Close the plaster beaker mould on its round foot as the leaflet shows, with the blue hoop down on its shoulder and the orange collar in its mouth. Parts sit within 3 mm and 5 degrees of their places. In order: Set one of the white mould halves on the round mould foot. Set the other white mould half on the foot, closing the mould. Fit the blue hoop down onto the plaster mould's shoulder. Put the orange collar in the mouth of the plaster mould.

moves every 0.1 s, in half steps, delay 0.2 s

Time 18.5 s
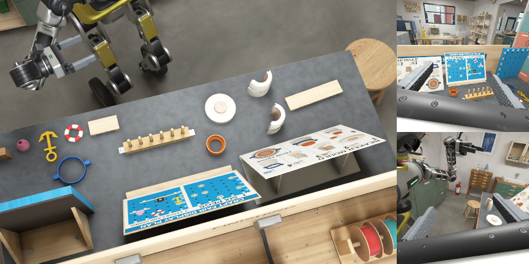C572 R425831431585507552550462422110e363892432 L518802466502507400401517499110e549861536

hold
B505500496
B516500485
B532499470
R501502494 B546498457
L500502493 B555498449
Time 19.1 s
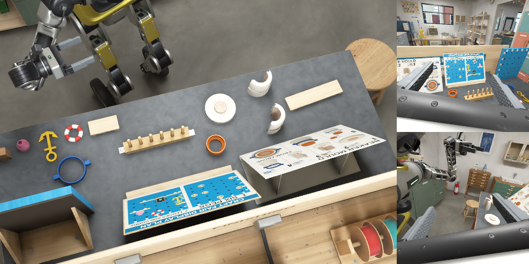C572 R424831424588507546545462420110e363892429 L519802454496507400402517505110e553861525

B558497446
B555497448
B548498455
B536499466
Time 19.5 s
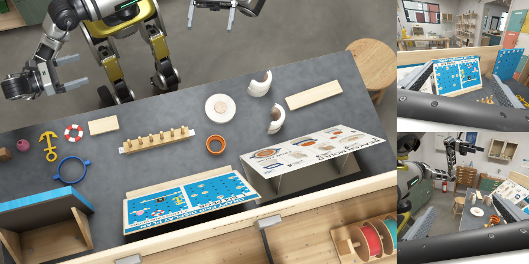C572 R422831408594507534534462414110e362892421 L520802423482507402403517519110e565861486

B520499480
hold
R499498506 L500498507
hold
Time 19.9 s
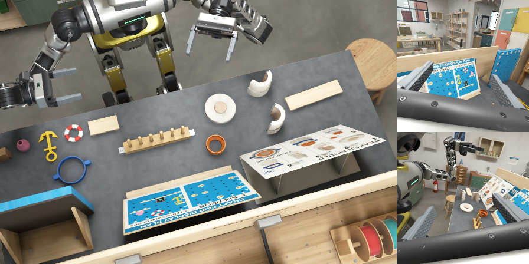C572 R420832399596507527528462412110e361892417 L519802408476507403405517525110e568861468

hold
hold
hold
hold
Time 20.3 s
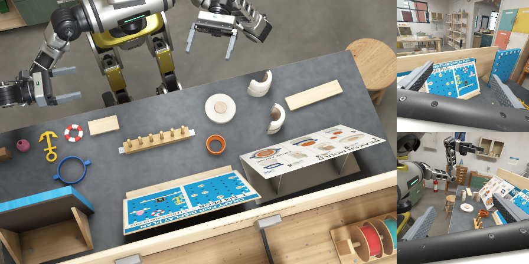C572 R420831400596507528528462412110e361892417 L519802410476507403405517525110e567861469

hold
L512514497503502501500
L527530498507504500500
L548554494513506499500
L563572492520508497500
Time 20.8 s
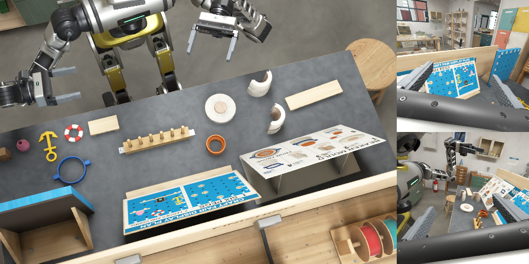C572 R420831400596507528528462412110e361892417 L523806409474511404405516528110e568864471

L572582491524508497500
L573584492524510497500
L573584492524510497500e498536542
L572584491524508497460e497528533
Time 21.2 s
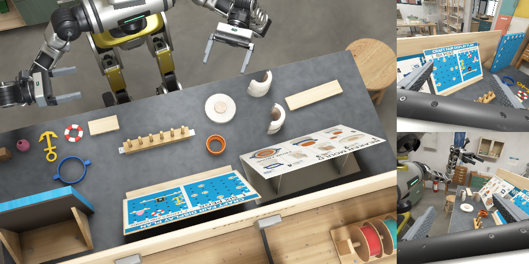C572 R420831400596507528528462412110e361892417 L538824407468527409408513537110e570873483

L572582491521508496460e496522528
L574582490518508496460
L575582489518508496477
L575582489520506495500
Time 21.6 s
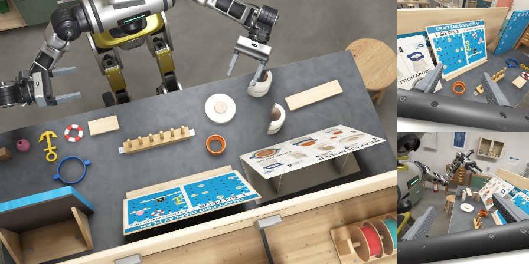C572 R420831400596507528528462412110e361892417 L553842405463541417411509544052e569879490

L574582490520506495500
L574580490520508495500
L574580490520508495500
L574580490519508493500
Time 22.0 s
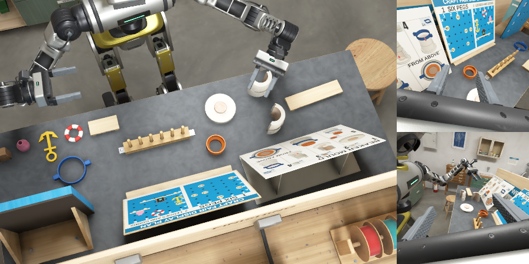C572 R420831400596507528528462412110e361892417 L567857402460552425413506550051e569878492

L573582492521508492500e502486473
L572580491521508492500
L569576490519508493500
L563566492518506491500
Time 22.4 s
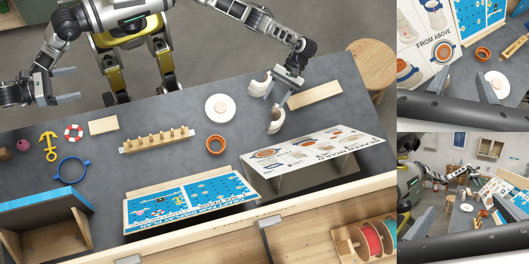C572 R420831400596507528528462412110e361892417 L583874400458565436417502556051e570875486

L546548495514504492500
L528530496508502495500
L513514499
L506504499502500499500
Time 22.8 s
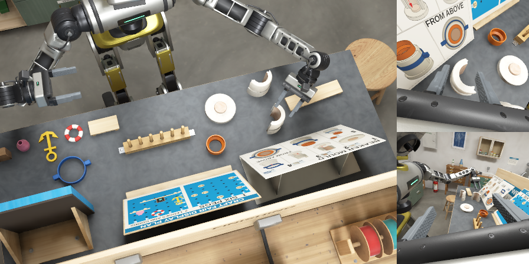C572 R420831400596507528528462412110e361892417 L593885399459573445420500559051e570869480

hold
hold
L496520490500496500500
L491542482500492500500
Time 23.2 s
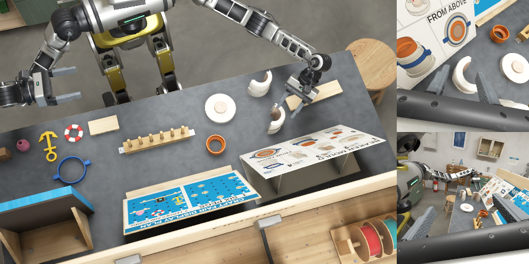C572 R420831400596507528528462412110e361892417 L594886399459573445420500560051e570869479

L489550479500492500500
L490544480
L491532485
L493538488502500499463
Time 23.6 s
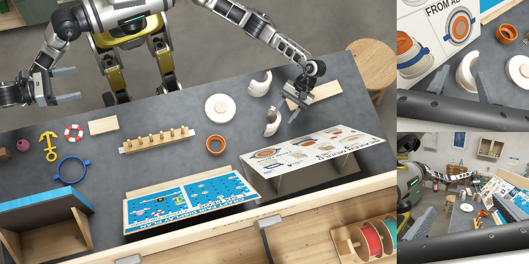C572 R420831401596507528528462412110e361892417 L592893395462572443417500556051e569873479

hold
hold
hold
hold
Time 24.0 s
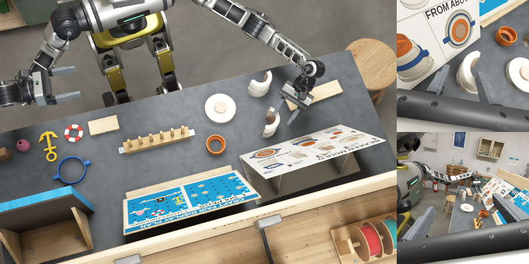C572 R420831401596507528528462412110e361892417 L592893395461571442417500556051e568873479

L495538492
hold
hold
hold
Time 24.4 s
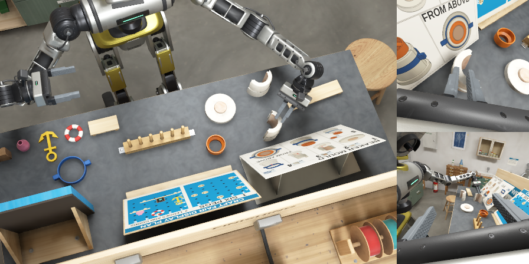C572 R419831401596507528528461412110e361892417 L590893394460571441417500556015e568874479

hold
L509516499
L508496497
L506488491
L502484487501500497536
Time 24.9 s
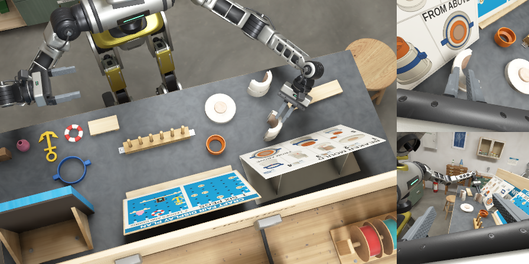C572 R420831400596507528528462412110e361892417 L591892394461572443417500556014e568873479

L500488486
L502498487
L501500490
hold
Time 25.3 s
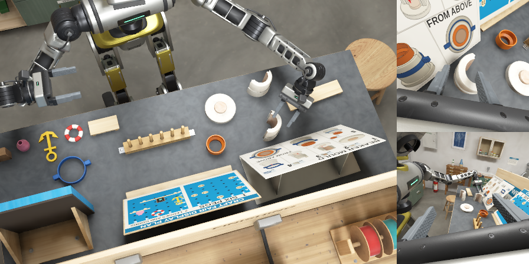C572 R420831400596507528528462412110e361892417 L591890391462573443417500556050e568870476

hold
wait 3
L491512494
L484524486501498502500
L485530483
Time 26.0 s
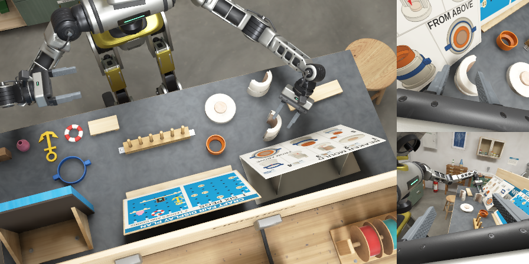C572 R420831400596507528528462412110e361892417 L591890391462573443417500556050e568871475

L489530486
L492524491
L496516493
hold
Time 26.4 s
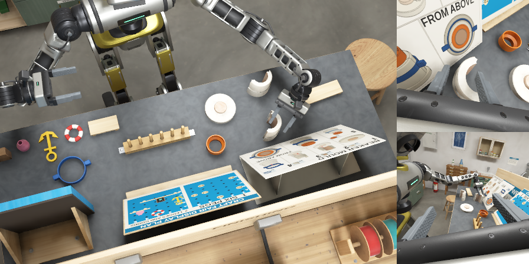C572 R420831400596507528528462412110e361892417 L588897387462573443417500555050e566873474

hold
L500500500500500500464
hold
hold
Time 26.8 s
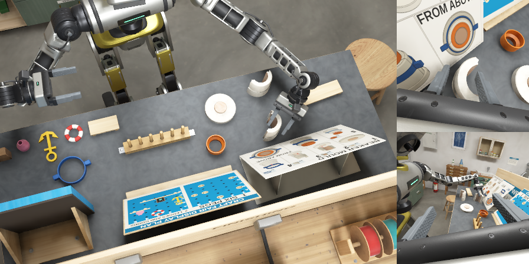C572 R420831400596507528528462412110e361892417 L588898387462573443417500555048e566874474

hold
hold
L500500500500500500500
L500500500500500500490
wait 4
L500486500500494500500
L500468500500486500500e501506509
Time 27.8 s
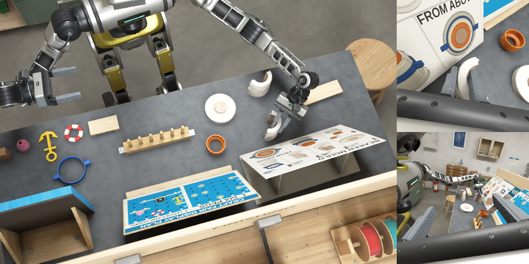C572 R420831400596507528528462412110e361892417 L588898387462573443417500555021e566874474

L498448501500476500500
L492436503500470500500
L484438508500466500500
L475448513498464501500
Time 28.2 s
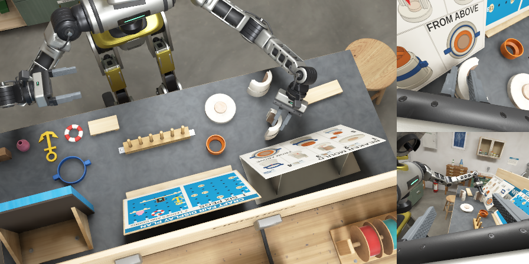C572 R420831400596507528528462412110e361892417 L587888387472573438409500541021e567875478

L468458517499462503500
L465462519501462502500
L462468521500464500500e500512523
L460476523500464500500
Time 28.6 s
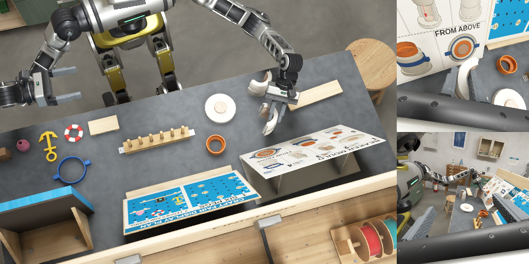C572 R420831400596507528528462412110e361892417 L580878391492573432401500511021e568877485

L458480524501464502500
L455484526501464502500
L454490528500462500500
L452496530500462500500
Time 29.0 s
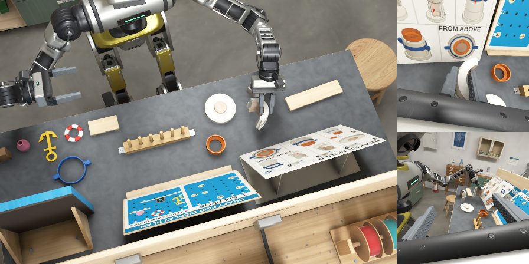C572 R420831400596507528528462412110e361892417 L572874396508573432401500488021e568880489

L452500530501464502500
L454504528501464502500e497504488
L460506530499464503500e500496488
L464508529498462501500e503488486
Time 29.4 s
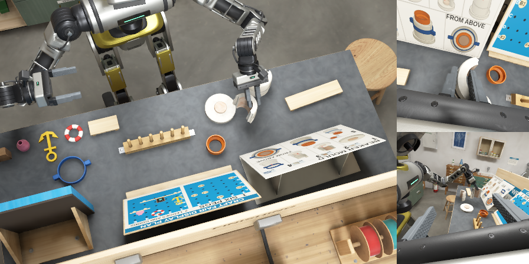C572 R420831400596507528528462412110e361892417 L561875403529573438409500458021e567881488

L467510527500462500500e503484482
L469514526501464502500e500486477
L471518525501464502500e501482476
L471520525500464500500e515454479
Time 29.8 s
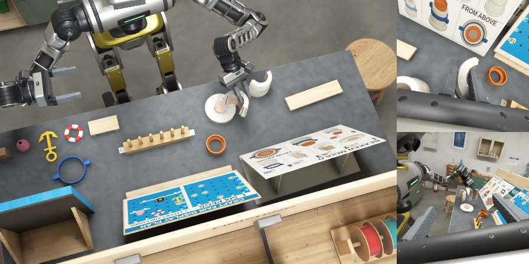C572 R420831400596507528528462412110e361892417 L554877409544573448424500435021e567878484

L473518524500464500500e529416482
L476520526501464502500e528394480
L476522526501464502500e515390472
L475524527499464503500e501396464
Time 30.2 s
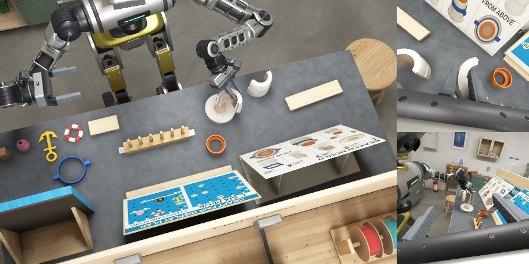C572 R420831400596507528528462412110e361892417 L549881413555573460441500419021e572863479

L475522527499464503500e494410459
Re501500497 L478520525501468502500e485432460
L484514517500476500500e485456469
L490508511500484500500e490476480
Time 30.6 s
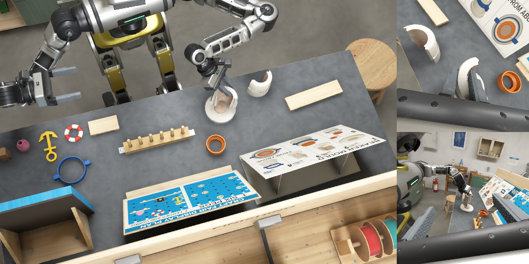C572 R420831400596507528528462412110e361892417 L545886419563573475463500407021e571845472

L494504506500492500500e493488488
hold
hold
hold
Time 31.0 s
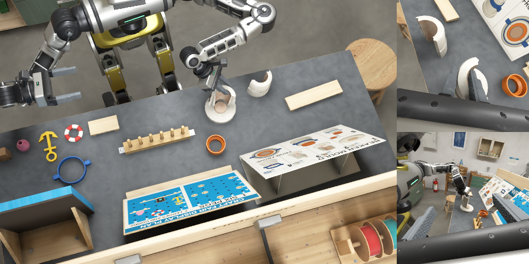C572 R420831400596507528528462412110e361892417 L543888421565573480470500405021e569841469

L497508499
L497516499502500499500e496494493
L497520499e495490492
L498516497e496492493
L499512498e498492497
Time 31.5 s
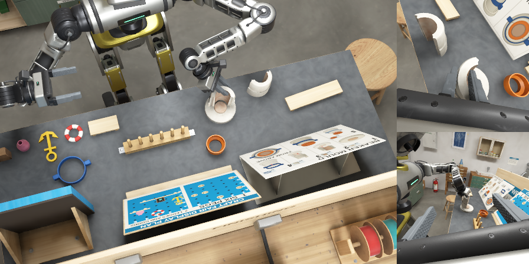C572 R420831400596507528528462412110e361892417 L543891421566573480470501405021e568841468

L500508500e500492500
Le496492498
hold
hold
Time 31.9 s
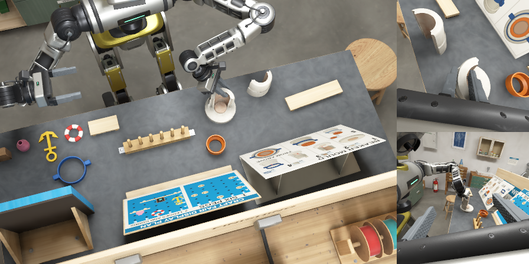C572 R420831400596507528528462412110e361892417 L543893420566573480470501405021e568839467

L500500500500500500523
hold
hold
hold
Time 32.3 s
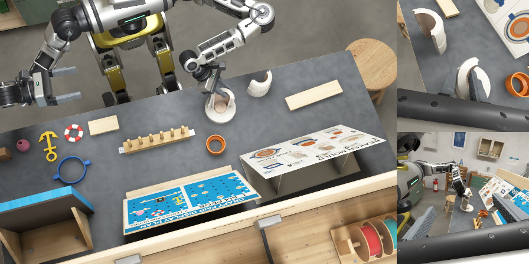C572 R420831400596507528528462412110e361892417 L543893420566573480470501405044e568839467

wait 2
L500480500e499480503
L500460500500504500500e499454510
L510442505500516500500e508436540
L523436511501526502500e516432572
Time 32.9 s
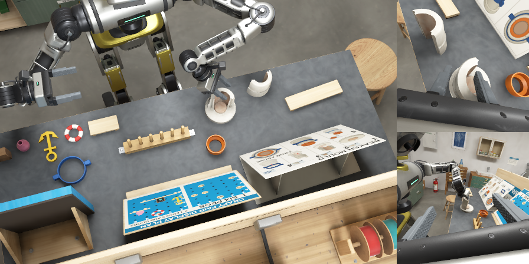C572 R420831400596507528528462412110e361892417 L543890420566573480470501405044e568834468

L531448516501534502500e523450594
L534466517501538502500e529486604
L537478517500538500500
L539484521500538500506
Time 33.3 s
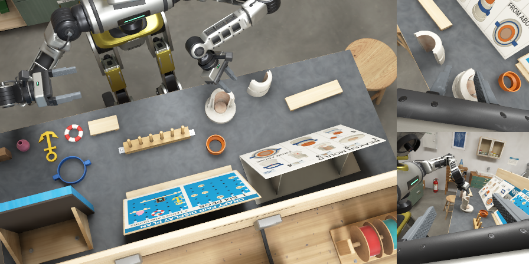C572 R420831400596507528528462412110e361892417 L549878423558574465448501415044e573825486

L540492522500540500500
L541496524500540500500
L542502526500538500500
L541506524503538501500
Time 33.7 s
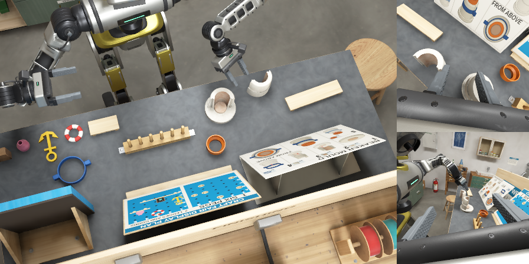C572 R420831400596507528528462412110e361892417 L557876428545574450426500433050e577835512

L541510524503540501500
L540514522500540500500
L540518522500538500500
L538520519502540499500
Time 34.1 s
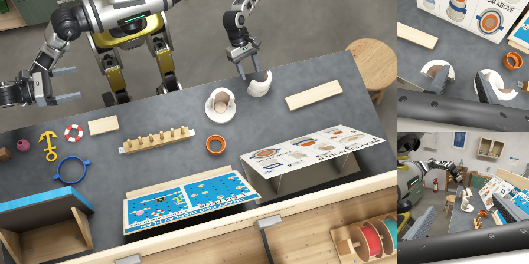C572 R420831400596507528528462412110e361892417 L565877432531575441411500454050e572848533

L538522519502540499500
L538524519502540499500
L538524519500540500500
L536526520500540500500e490512511
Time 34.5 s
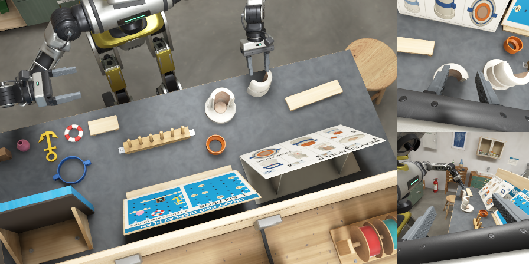C572 R420831400596507528528462412110e361892417 L573882436513575435402500481050e566854543

L535526518502536499500e497512502
L533522515502534499500
L524514509502526499500
L515510505502516499500
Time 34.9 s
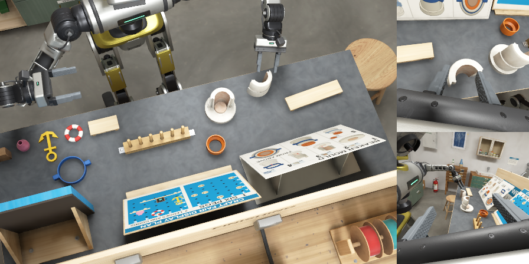C572 R420831400596507528528462412110e361892417 L581887440494575434400500508050e565856544

L507504503
L501502502500502500500
hold
hold
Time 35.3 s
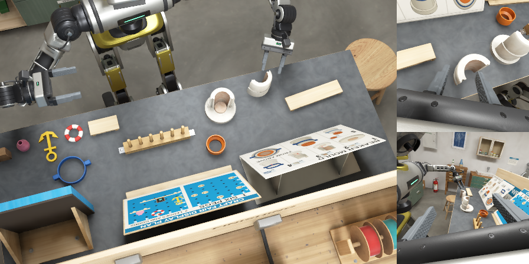C572 R420831400596507528528462412110e361892417 L583889441488576436402500519050e566856544

L501516490
L499532479
L499538475
L498534478
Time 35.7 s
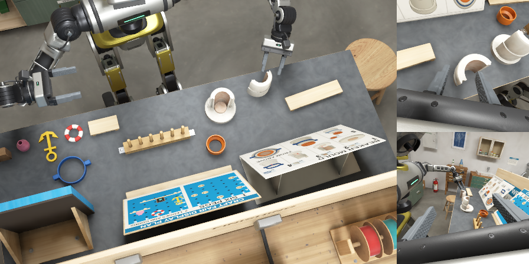C572 R420831400596507528528462412110e361892417 L583893438488576436402500519050e567854542

L498526485
L497516492
L498508497
hold
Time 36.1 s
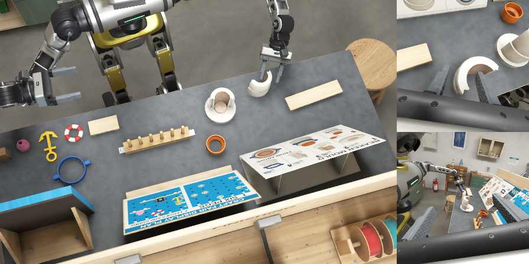C572 R420831400596507528528462412110e361892417 L583898436488576436402500519050e568853540

hold
L500500500500500500463
hold
hold
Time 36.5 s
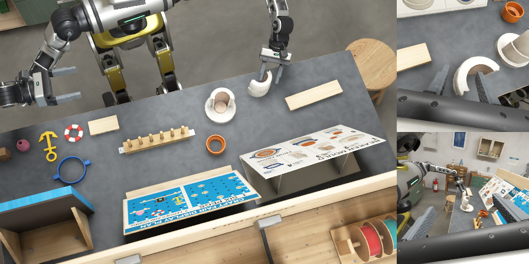C572 R420831400596507528528462412110e361892417 L583898435488576436402500519033e569852539

hold
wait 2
L500480500500502500500
L497460495500506500500
L487440468500512500500
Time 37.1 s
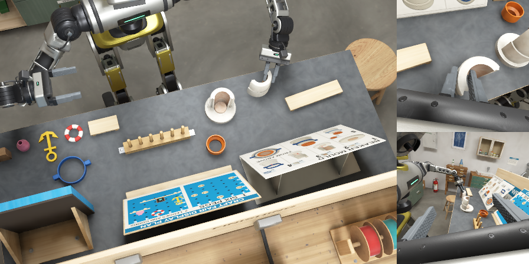C572 R420831400596507528528462412110e361892417 L583897435487576436402500519022e569852539

L478432438500518500500
L470442413500524500500
L462462404498524501500
L451480401498526501500
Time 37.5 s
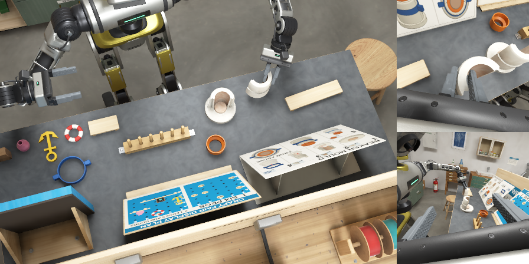C572 R420831400596507528528462412110e361892417 L579885424479576439405500532022e574845528

L439492409497526499500e514454404
L420508427497526499500e506464419
L406518450499526498500
L400524472500526500500
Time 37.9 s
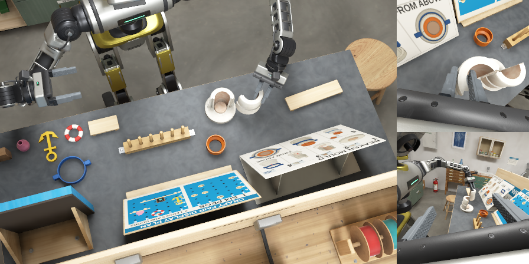C572 R420831400596507528528462412110e361892417 L565883405468576443413500549022e577836508

L406520485498524501500
L430514497499518503500
L456508501501512502500
L480504503
